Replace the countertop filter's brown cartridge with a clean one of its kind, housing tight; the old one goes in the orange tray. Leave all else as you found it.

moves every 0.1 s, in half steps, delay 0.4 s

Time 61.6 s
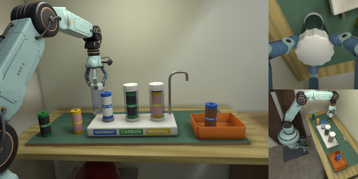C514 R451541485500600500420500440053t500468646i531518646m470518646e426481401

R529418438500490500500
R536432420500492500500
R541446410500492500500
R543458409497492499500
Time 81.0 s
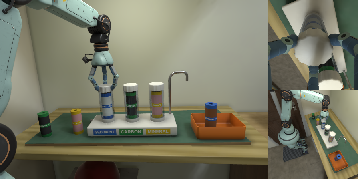C514 R467543448500600500592500540053t500466646i531517646m470518646e424464374

R502500499500532500500
R501500502500532500500i459478474m539475474
R501500502500532500500
R502500499500532500500
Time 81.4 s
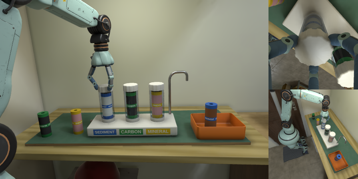C514 R467544448500600500600500505053t500466646i531517646m470518646e424464374

R502500499500532500500
R500500500500532500500
R500500500500532500500
R502500499500534500500
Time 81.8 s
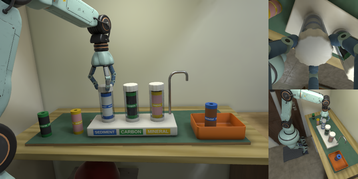C514 R467544448501600500598499480053t500466646i530517646m470518646e424464374

R502500499502534499500
R500500500502532499500
R502500499501524502500i458480475m537474475
R503500501501516502500
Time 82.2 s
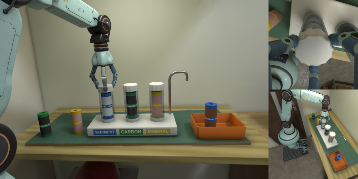C514 R467544448500600499589499455053t500466646i531516646m471519646e424464374

R501500502500512500500
R500500500500512500500
R502500499500512500500
R502500499500512500500t500533485i457481474m537473475
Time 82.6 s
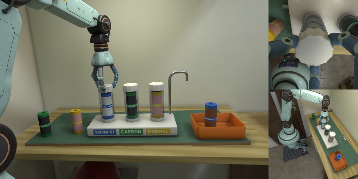C514 R467544448500600500580500440053t500466646i531516646m471519646e424464374

R501500502500514500500
R503500501500514500500m535471475
R502500499500496500500
Ri454485474m533469475
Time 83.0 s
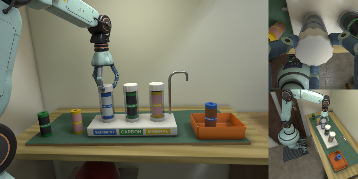C514 R467544448500600500576500435053t500466646i532515646m472519646e424464374

hold
hold
hold
R500500500500500500500t500518494i475489491m520485491
